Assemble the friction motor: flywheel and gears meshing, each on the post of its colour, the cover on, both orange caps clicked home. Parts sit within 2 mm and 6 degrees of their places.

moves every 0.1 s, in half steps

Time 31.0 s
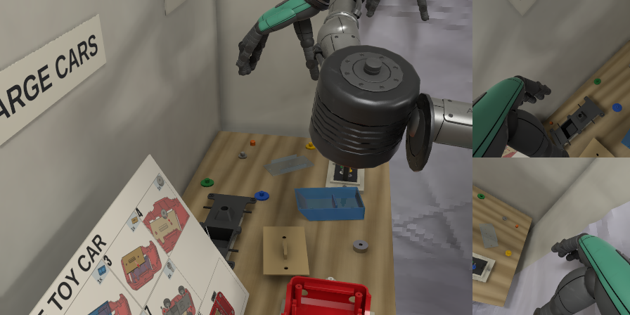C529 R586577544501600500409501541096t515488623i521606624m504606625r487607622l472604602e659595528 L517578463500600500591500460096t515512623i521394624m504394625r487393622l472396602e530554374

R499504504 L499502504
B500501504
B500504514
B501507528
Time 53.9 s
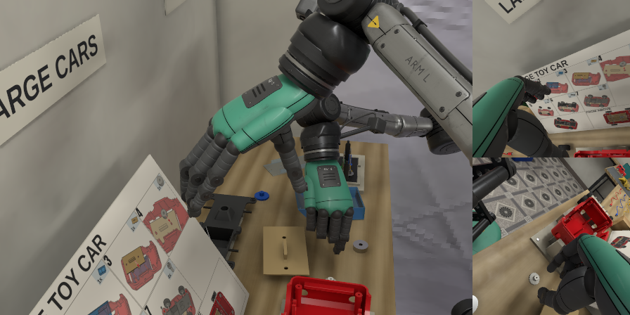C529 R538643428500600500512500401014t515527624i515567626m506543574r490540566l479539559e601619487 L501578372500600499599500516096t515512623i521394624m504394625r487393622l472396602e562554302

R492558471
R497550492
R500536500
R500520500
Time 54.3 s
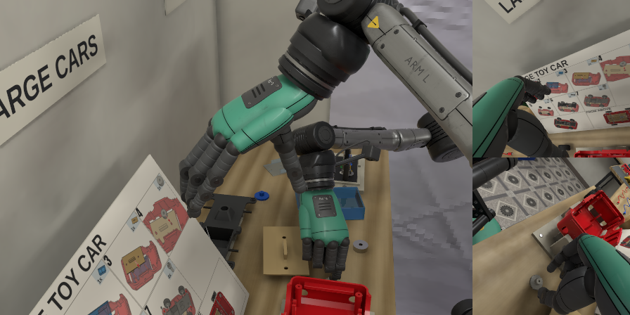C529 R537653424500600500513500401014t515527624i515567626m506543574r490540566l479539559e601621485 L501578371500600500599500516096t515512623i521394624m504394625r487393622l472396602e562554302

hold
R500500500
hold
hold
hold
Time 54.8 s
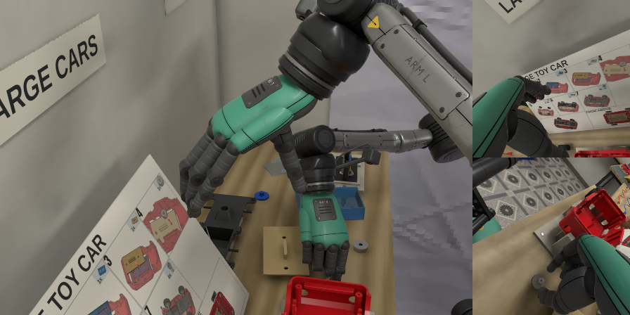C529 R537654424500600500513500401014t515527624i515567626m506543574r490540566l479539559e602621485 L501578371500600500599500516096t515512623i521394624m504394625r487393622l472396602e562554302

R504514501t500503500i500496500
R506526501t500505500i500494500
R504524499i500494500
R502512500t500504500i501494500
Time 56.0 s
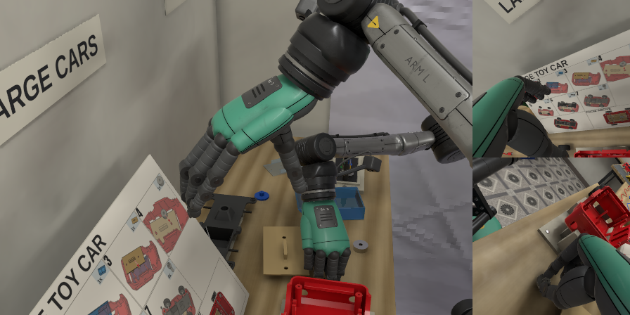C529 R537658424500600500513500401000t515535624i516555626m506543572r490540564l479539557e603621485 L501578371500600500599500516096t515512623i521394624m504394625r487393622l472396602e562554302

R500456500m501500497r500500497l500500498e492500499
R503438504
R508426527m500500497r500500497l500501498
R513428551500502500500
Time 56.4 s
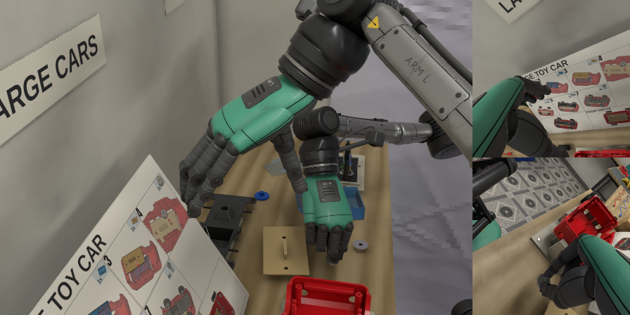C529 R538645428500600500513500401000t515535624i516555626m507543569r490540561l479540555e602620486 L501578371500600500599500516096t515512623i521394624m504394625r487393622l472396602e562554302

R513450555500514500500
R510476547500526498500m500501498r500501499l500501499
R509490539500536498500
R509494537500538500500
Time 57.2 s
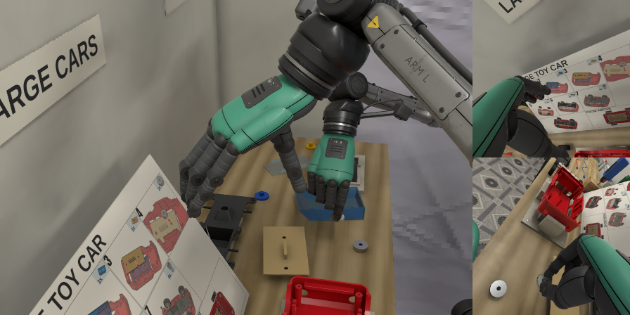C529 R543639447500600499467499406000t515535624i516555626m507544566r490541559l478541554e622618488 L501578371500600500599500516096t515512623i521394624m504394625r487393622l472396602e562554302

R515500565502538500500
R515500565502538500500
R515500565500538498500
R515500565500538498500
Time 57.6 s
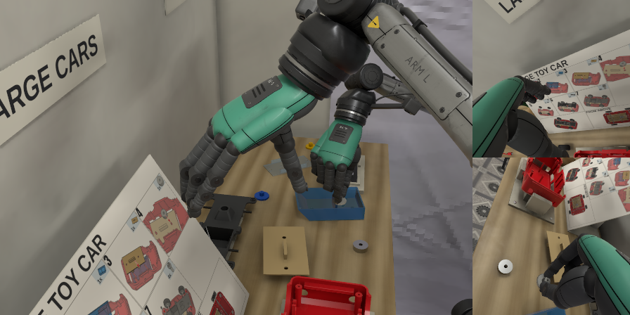C529 R546639460500600499443499418000t515535624i516555626m507544566r490541559l478541554e634618483 L501578371500600500599500516096t515512623i521394624m504394625r487393622l472396602e562554302

R515500565502540500500
R515500565502540500500
R517500564500538500500
R515500567500538500500
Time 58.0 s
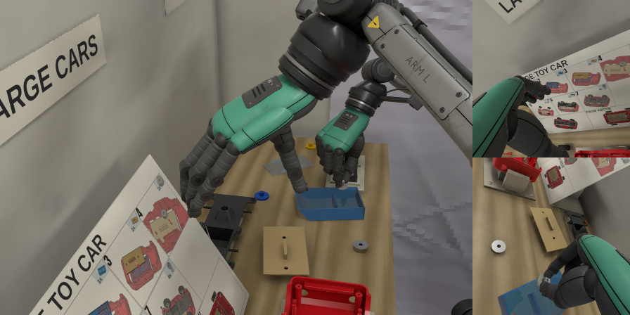C529 R549639474500600499423500437000t515535624i516555626m507544566r490541559l478541554e642618478 L501578371500600500599500516096t515512623i521394624m504394625r487393622l472396602e562554302

R515500567500538500500
R515500565502538500500
R515500565502538500500
R515498565500538500500
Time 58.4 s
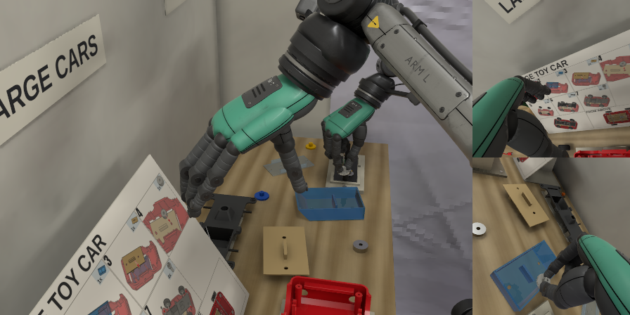C529 R552639487500600500408500460000t515535624i516555626m507544566r490541559l478541554e646618473 L501578371500600500599500516096t515512623i521394624m504394625r487393622l472396602e562554302

R515500567500538500500
R515500567500538500500
R515500565502538500500
R514500563502538500500
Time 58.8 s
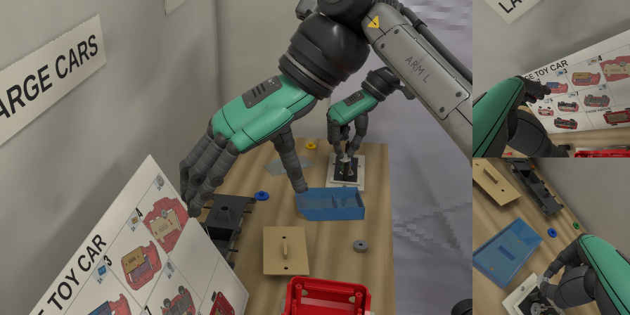C529 R555639501500600500401500486000t515535624i516555626m507544566r490541559l478541554e647619470 L501578371500600500599500516096t515512623i521394624m504394625r487393622l472396602e562554302

R512500549500536500500e496510484
R509500535500534500500
R506504531500524500500
R506510533502512500500
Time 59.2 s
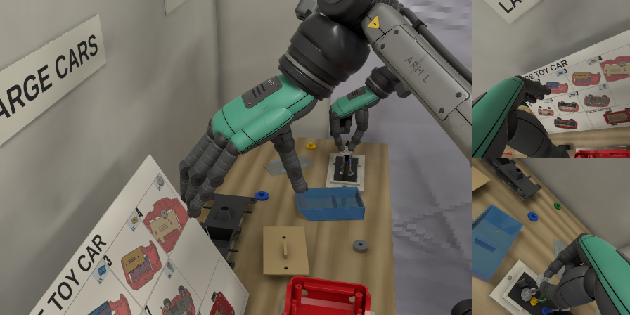C529 R557640509500600500400500507000t515535624i516555626m507544566r490541559l478541554e647620468 L501578371500600500599500516096t515512623i521394624m504394625r487393622l472396602e562554302

R505516526502504500500
R504516512
R500510502
hold
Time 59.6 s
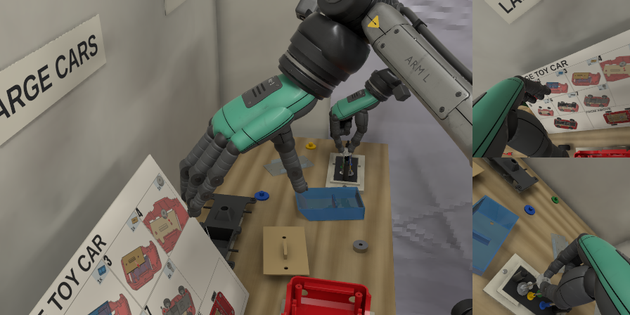C529 R557643511500600500400500507000t515535624i516555626m507544566r490541559l478541554e647620468 L501578372500600500599500516096t515512623i521394624m504394625r487393622l472396602e562554302

R500500498
hold
hold
R498500500502500502500
R496504499507500505500
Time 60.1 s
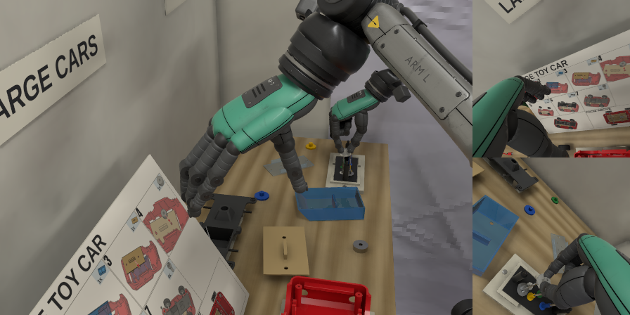C529 R557643511499600501400499507000t515535624i516555626m507544566r490541559l478541554e647620467 L501578372500600500599500516096t515512623i521394624m504394625r487393622l472396602e562554302

R498506498
R500508500
R500510500
R500512500
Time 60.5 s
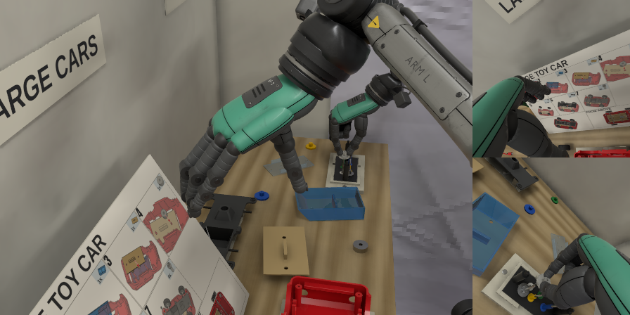C529 R557645511498600503400497507000t515535624i516555626m507544566r490541559l478541554e647621465 L501578371500600500599500516096t515512623i521394624m504394625r487393622l472396602e562554302

R500510500
R500510500498500500500
R500510500496500501500
R500512502496500501500
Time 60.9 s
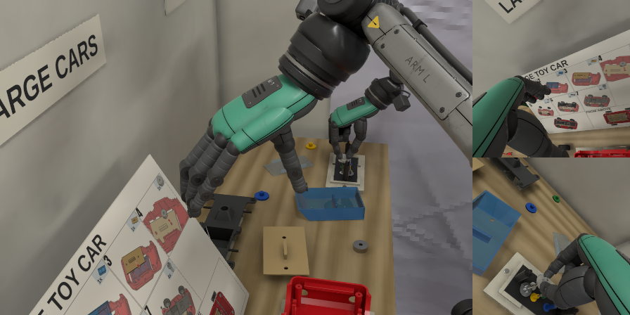C529 R557647511497600502400497507000t515535624i516555626m507544566r490541559l478541554e647621465 L501578371500600500599500516096t515512623i521394624m504394625r487393622l472396602e562554302

R500512502
R500510500
R500510500
R500510500
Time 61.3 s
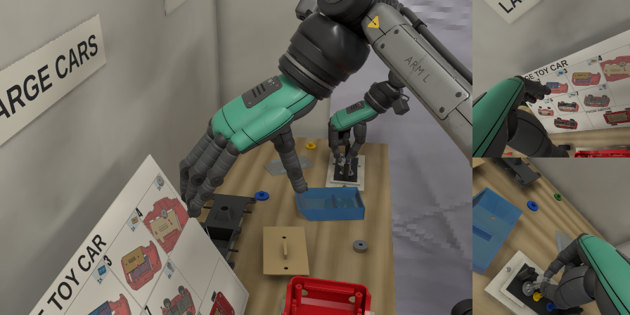C529 R557649511497600501400497507000t515535624i516555626m507544566r490541559l478541554e647621464 L501578371500600500599500516096t515512623i521394624m504394625r487393622l472396602e562554302

R500510500
R500510500
R500512500
R502512500
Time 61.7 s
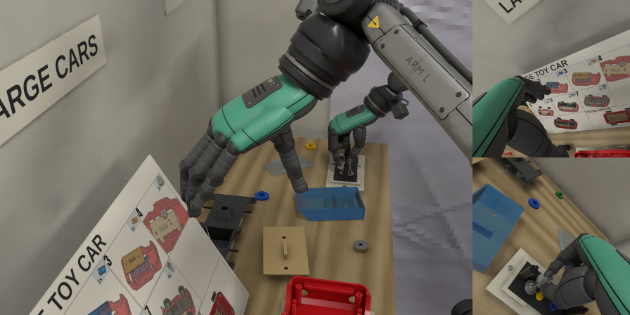C529 R557652511497600501400497507000t515535624i516555626m507544566r490541559l478541554e647622463 L501578371500600500599500516096t515512623i521394624m504394625r487393622l472396602e562554302

R500510500
R500508500e509492505
R500506500e509492507
Re507494505
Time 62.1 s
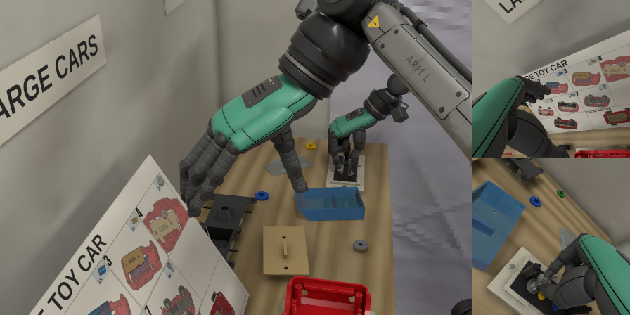C529 R557653511497600501400497507000t515535624i516555626m507544566r490541559l478541554e648621464 L501578371500600500599500516096t515512623i521394624m504394625r487393622l472396602e562554302

hold
R500500500
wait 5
R500498500t500504499i500496499
R500496500t500501500i500499500e509490511
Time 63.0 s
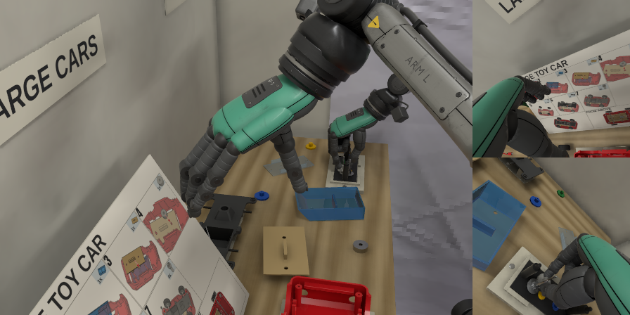C529 R557653511497600501400497507000t515535624i516555626m507544566r490541559l478541554e649621464 L501578371500600500599500516096t515512623i521394624m504394625r487393622l472396602e562554302

R500488500t500499500i500501500e515482518
R500478500t500498500i500501500e515480522
R500458500t500498500i500502500
R501444504498502500500t500497500i500503500
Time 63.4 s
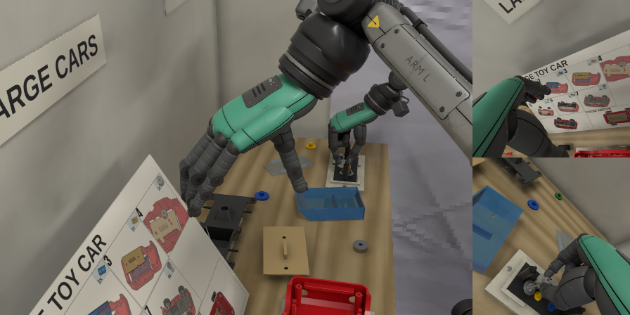C529 R557649511497600501400497507002t515533624i516557626m507544566r490541559l478541554e651617468 L501578372500600500599500516096t515512623i521394624m504394625r487393622l472396602e562554302

R491440525498508500500t500494500i499509500m500500502r500500502l500500501
R482452549500516498500t500492500i499511500m500501503r500499504l501498503
R473472572500526498500t500494500m500501504r500499504l501499504
R469488587498532498500t500497500m500500502r500499504l500500502
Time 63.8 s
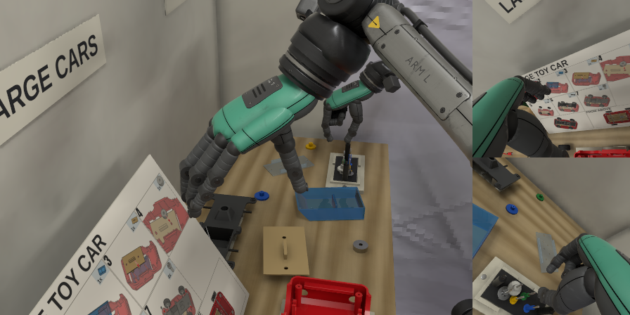C529 R554639520498600501402498518015t515526624i515567626m507545569r490540562l479540556e646616476 L501578371500600500599500516096t515512623i521394624m504394625r487393622l472396602e562554302

R466498595498536498500m499500502l500500502
R468502595500538498500m499500502r500500502
R471506585500540498500r500500502l501499502
R475514572500536498500m500500502
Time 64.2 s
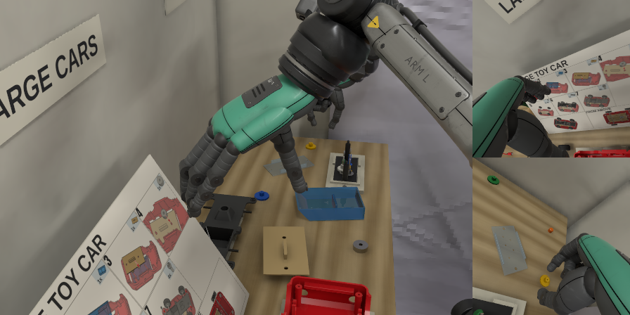C529 R547639538500600499410500543017t515525624i515569626m506545572r490540565l478539558e636616485 L501578372500600500599500516096t515512623i521394624m504394625r487393622l472396602e562554302

R476530564502526500500
R479548557502514500500m500499501
R489558536m500499501
R496556515
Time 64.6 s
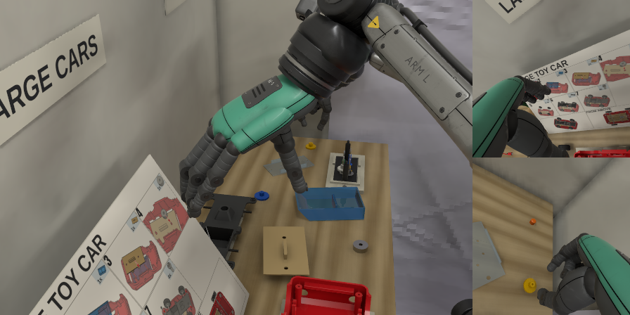C529 R543647550500600499415501553016t515525624i515569626m506544573r490540566l479539559e629616488 L501578371500600500599500516096t515512623i521394624m504394625r487393622l472396602e562554302

R500544500m500500501
R500526498m500500501
R500512498
hold
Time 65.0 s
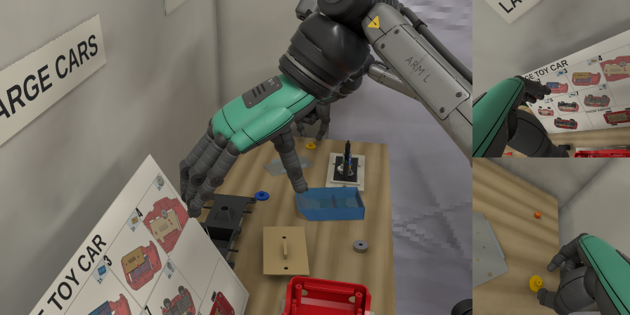C529 R543654550500600500415500553016t515525624i515569626m506544574r490540566l479539559e629617487 L501578371500600500599500516096t515512623i521394624m504394625r487393622l472396602e562554302

hold
hold
R501516496t500503500i500495499
R501530494t500505500i500493499
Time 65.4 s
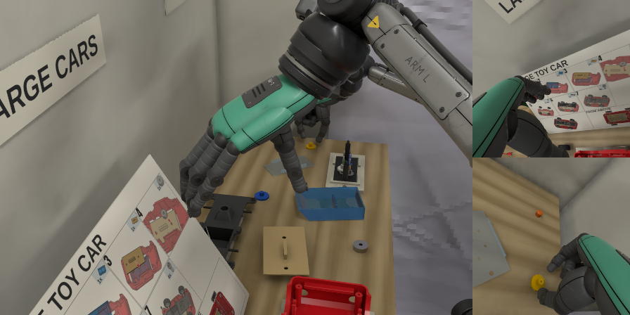C529 R543656549500600500415500553013t515527624i515566626m506544574r490540566l479539559e629618486 L501578371500600500599500516096t515512623i521394624m504394625r487393622l472396602e562554302

R501528494
R500514498t500504500i500495500
Rt500504500i500496500
Rt500504500i500496500
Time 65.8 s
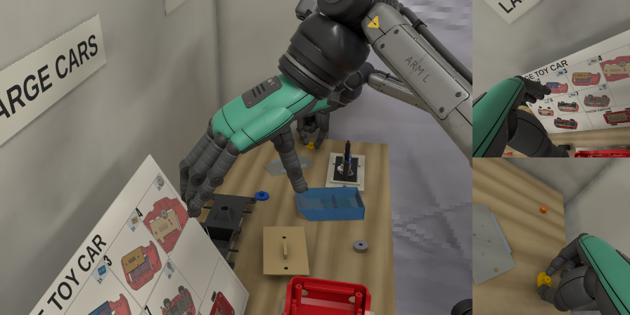C529 R543659549500600500415500553005t515532624i516560625m506544574r490540566l479539559e629619485 L501578371500600500599500516096t515512623i521394624m504394625r487393622l472396602e562554302

Rt500504500i501495500
Rt500505500
Rt500505500i501495500
Rt500501500i500499500
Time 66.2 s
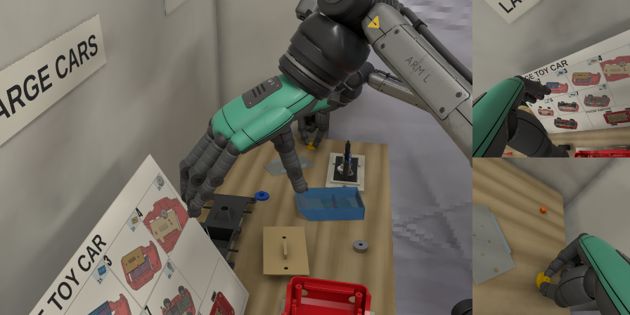C529 R543659549500600500415500553000t515535625i516557626m506544574r490540566l479539559e629618485 L501578371500600500599500516096t515512623i521394624m504394625r487393622l472396602e562554302

Rt501504498i501495498m500500499r500501499
Rt501505498i501494498m500500497r500500497l500500498
R500494500t501507498i501493498
R500482500m500500497r500500497l501500497
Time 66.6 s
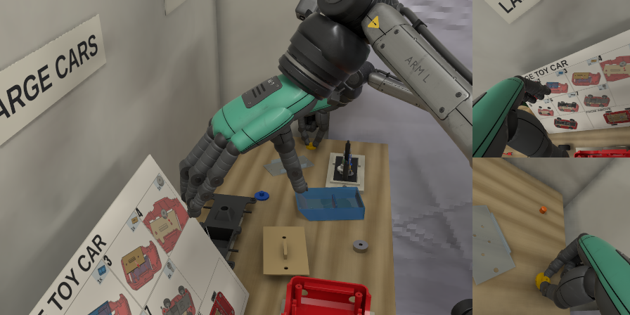C529 R543658549500600500415500553000t515536624i516556626m506544572r490540564l479539557e629618485 L501578371500600500599500516096t515512623i521394624m504394625r487393622l472396602e562554302

R500460500m500500497r500500497
R502444498m500500497r500500497l501501498
R510428483
R520426465m500500497r500501498l500501498
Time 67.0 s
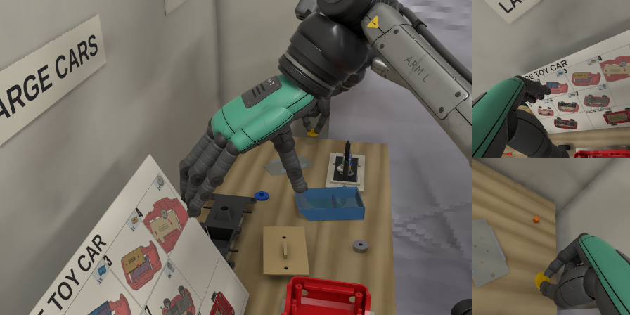C529 R544646547500600500415500553000t515536624i516556626m506544569r490540561l479540555e631617487 L501578372500600499599500516096t515512623i521394624m504394625r487393622l472396602e562554302

R532440439500496500500
R540462420500492500500
R546482407498490500500
R548494407498490500500r500501499
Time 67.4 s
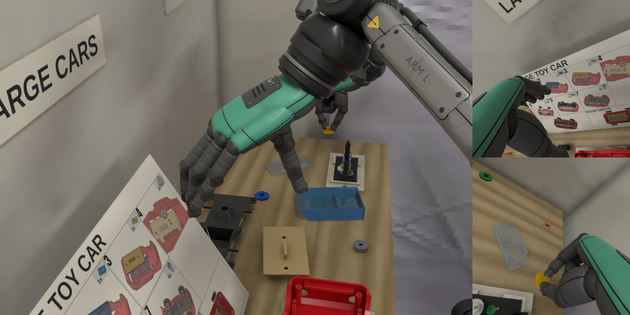C529 R552639531499600500413499549000t515536624i516556626m506544567r490541560l479540554e640618479 L501578371500600500599500516096t515512623i521394624m504394625r487393622l472396602e562554302

R545500411498490498500
R540502420498492498500
R532508435498494498500
R524514452498496500500
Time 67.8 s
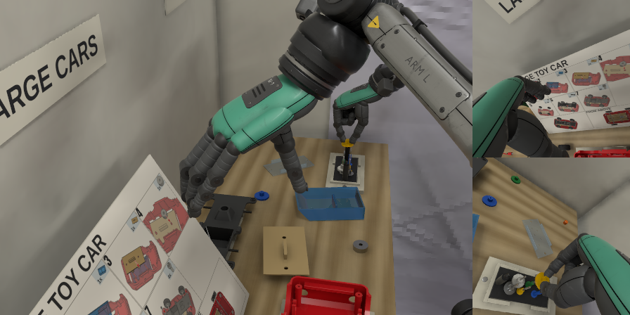C529 R560640516500600500411500545000t515536624i516556626m506544567r490541559l479540554e650618468 L501578371500600500599500516096t515512623i521394624m504394625r487393622l472396602e562554302

R513516474
R507514489500498500500
R502510498
hold
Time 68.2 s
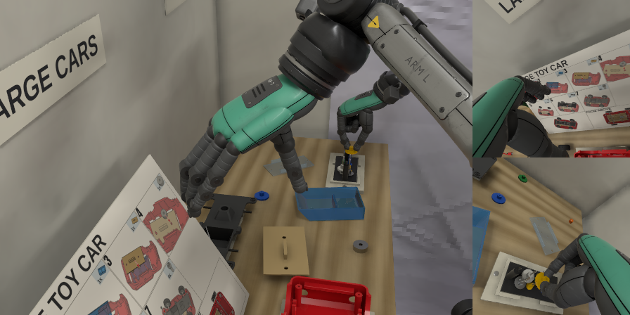C529 R561642513500600500410500544000t515536624i516556626m506544567r490541559l479540554e652618463 L501578371500600500599500516096t515512623i521394624m504394625r487393622l472396602e562554302

hold
hold
R500500500504500501500
R500504500513500504500e516492486
R500506498515500504500e525484489
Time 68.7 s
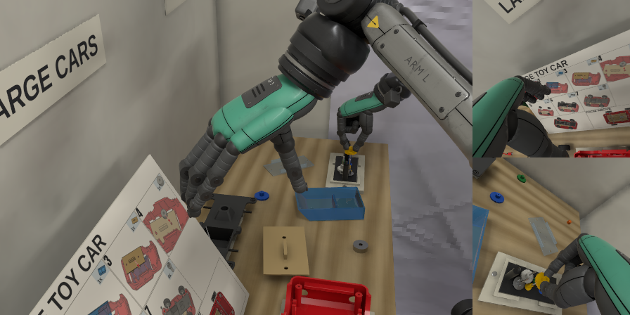C529 R561643514498600505410496544000t515536624i516556626m506544567r490541559l479540554e654618462 L501578372500600500599500516096t515512623i521394624m504394625r487393622l472396602e562554302

R500508498510500503500e522482499
R500510500e513488504
R500512502
R498510500498500502500
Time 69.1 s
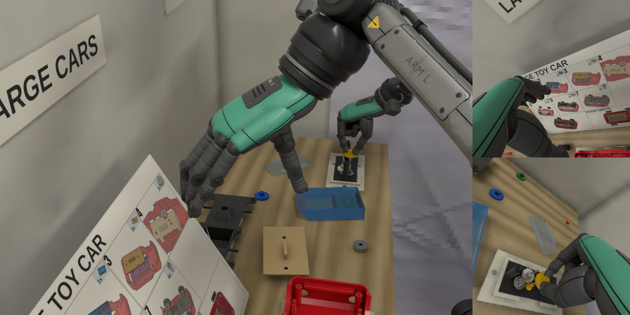C529 R561645514498600508410494543000t515536624i516556626m506544567r490541559l479540554e657615462 L501578371500600500599500516096t515512623i521394624m504394625r487393622l472396602e562554302

R500510500496500503500
R500510502494500503500
R502510502494500503500
R500510502496500503500
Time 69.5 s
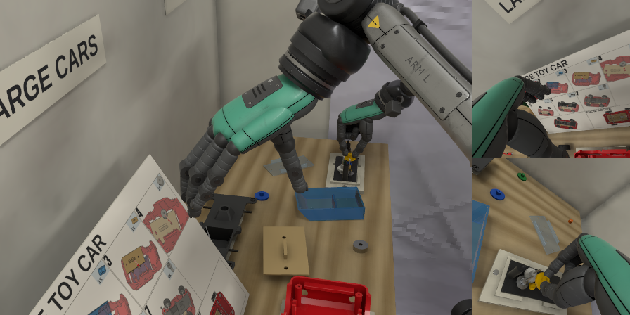C529 R561647514496600505410494544000t515536624i516556626m506544567r490541559l479540554e657616461 L501578371500600500599500516096t515512623i521394624m504394625r487393622l472396602e562554302

R500510500
R500510500498500500500
R500510500
R500510500
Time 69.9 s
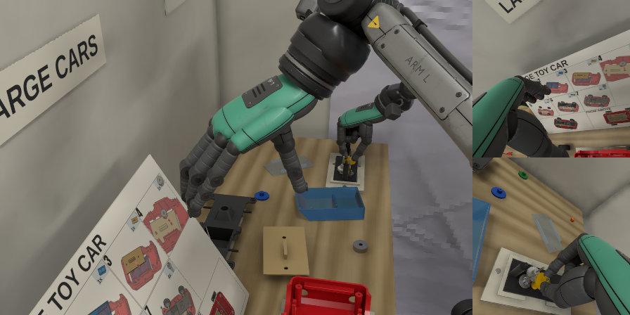C529 R561649514495600503410494544000t515536624i516556626m506544567r490541559l479540554e657616461 L501578371500600500599500516096t515512623i521394624m504394625r487393622l472396602e562554302

R500510500
R500510500
R500510500
R500508500
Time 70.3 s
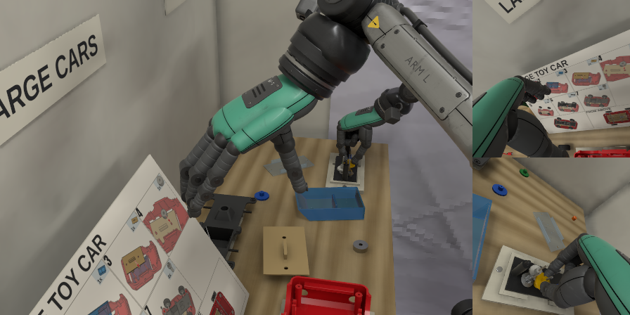C529 R561651514495600503410494544000t515536624i516556626m506544567r490541559l479540554e657616460 L501578371500600500599500516096t515512623i521394624m504394625r487393622l472396602e562554302

hold
hold
R500500500
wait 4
Rt502506499
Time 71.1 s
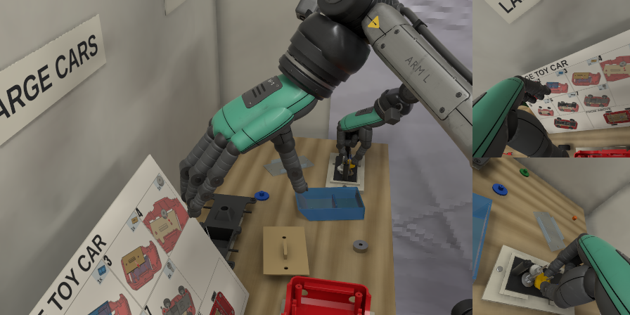C529 R561651514495600503410494544000t515536624i516556626m506544567r490541559l479540554e657616460 L501578371500600500599500516096t515512623i521394624m504394625r487393622l472396602e562554302

Rt502504499i500496499
Rt501493502i499510502m500500501
Rt500479503i498529503m500499503r500500502l500500501
Rt499465502i498540500m500500505r500500503l500500502
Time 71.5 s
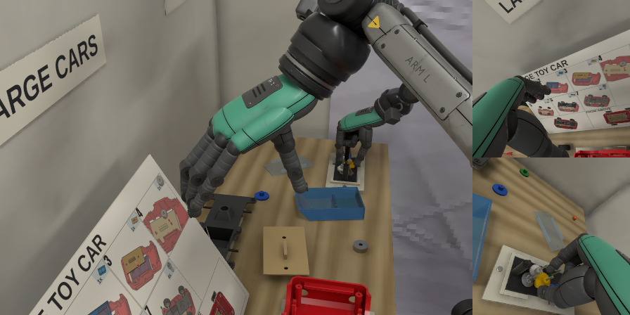C529 R561651514495600503410494544021t515523627i515575629m506543569r490541560l479540554e657616460 L501578371500600500599500516096t515512623i521394624m504394625r487393622l472396602e562554302

Rt499465499i499533498m500500505r500500504l500500503
Rt500471495i501519496m500500505r499500504l500500503
Ri501513496r500500502
Ri501508498r500500502l500500502
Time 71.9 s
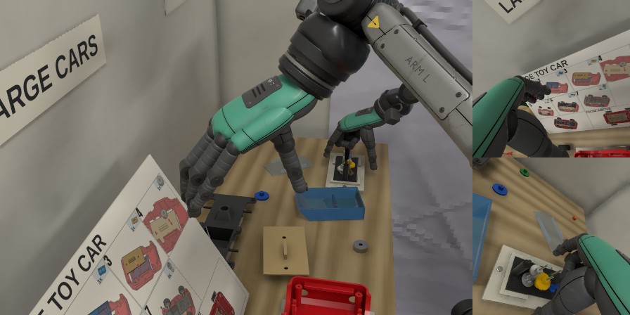C529 R561652514495600503410494544069t515490623i515603624m506543574r490541564l478540558e657616460 L501578371500600500599500516096t515512623i521394624m504394625r487393622l472396602e562554302

hold
Rl500499501
R500496500t500509502i500490502r500499501l501499501
R500486500t500515502i500488502r500499501
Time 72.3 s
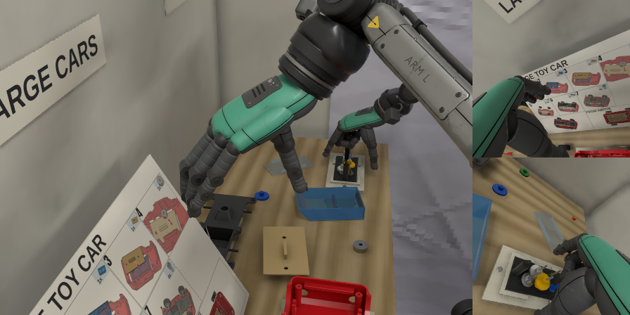C529 R561651514495600503410494544064t515492624i515600625m506543574r490541565l479539559e657616460 L501578371500600500599500516096t515512623i521394624m504394625r487393622l472396602e562554302

R500472500t500515499i500489501
R496452499t500511494i500490494
R484440498500502500500t500510488i500489489
R457448496496512503500t501511484i501488483e470506546
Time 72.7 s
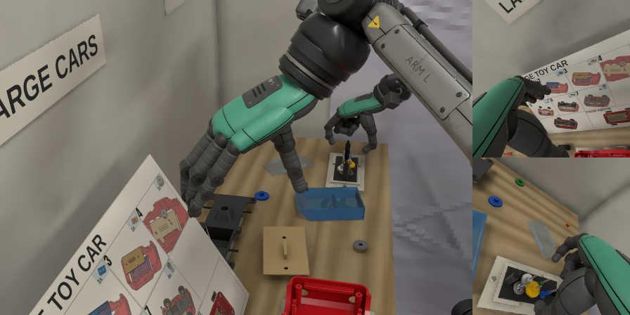C529 R559641514495600503411494545039t515510616i516583618m506543574r490540566l479539559e656616464 L501578371500600500599500516096t515512623i521394624m504394625r487393622l472396602e562554302

R429468495494522503500t501511488i501489488e445518554
R404486494492528503500t499503497i499500499
R390494492493532505500t499503499i499499501m500500498r500500498l500500499
R386498491493534505500t500504499i500499498m500501500r499500500l500499500
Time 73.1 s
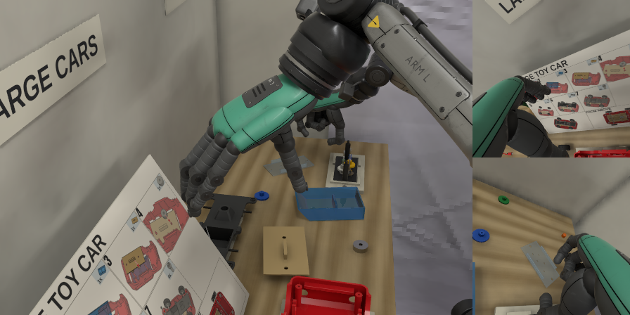C529 R539639512493600499422495562029t515517609i515578611m506543573r490540565l479539559e640621474 L501578372500600499599500516096t515512623i521394624m504394625r487393622l472396602e562554302

R384498491495534505500t501502498m500500501r500500501
R386498491495534505500t501501498i501498497m500500501r500500501l500500501
R386498491493532505500t501501499i501497499
R386498491493534505500m500500499r500500499l500501499
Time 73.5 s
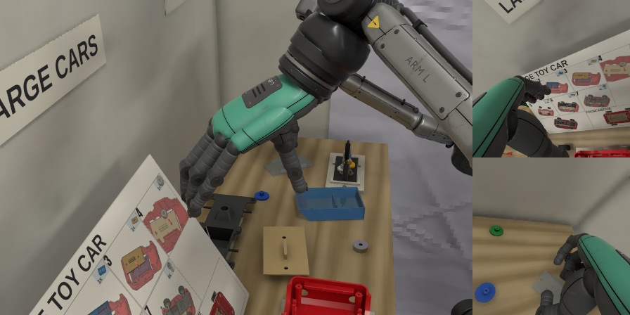C529 R515639510490599497439496579024t517520606i517574607m506544574r490540566l479539560e616625479 L501578371500600499599500516096t515512623i521394624m504394625r487393622l472396602e562554302

R390500490493534505500t500499500i500499500r500500499l500500499
R398506491493536507500t499500500i500499500r499500500l501500500
R408512492493536507500t500502499i500497499m500500498r500500499l500500499
R416518493493534505500t500501500i499500500m500500501r500500501l500500501e415486481
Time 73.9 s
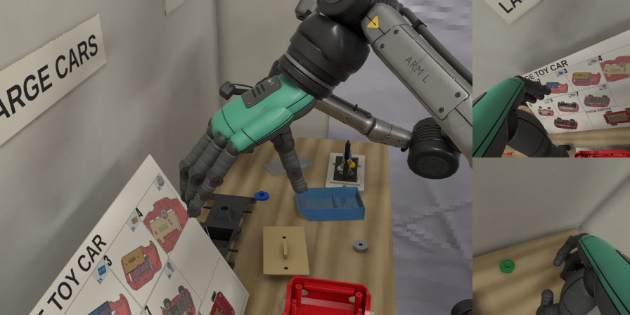C529 R495640509485599495461499592022t516521606i517572607m506544573r490540565l479539559e593624477 L501578371500600499599500516096t515512623i521394624m504394625r487393622l472396602e562554302

R422528492495526505500i500501500m500500501
R429550493
R443566493498504502500
R467570496
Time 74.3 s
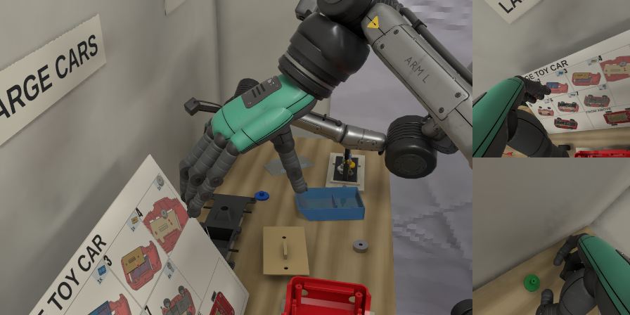C529 R481650508483598494470500595023t516520606i517574607m506544574r490540566l478539560e580621473 L501578371500600500599500516096t515512623i521394624m504394625r487393622l472396602e562554302

R490562497
R500546498
R502528498
R502512500
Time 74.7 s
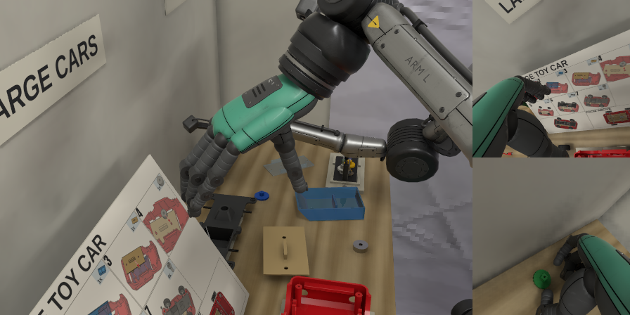C529 R481659508483598494470500595023t516520606i517574607m506544574r490540566l478539560e580622471 L501578371500600500599500516096t515512623i521394624m504394625r487393622l472396602e562554302

hold
hold
R492516499t501501500i500499500
R486532498t501505500i500495500
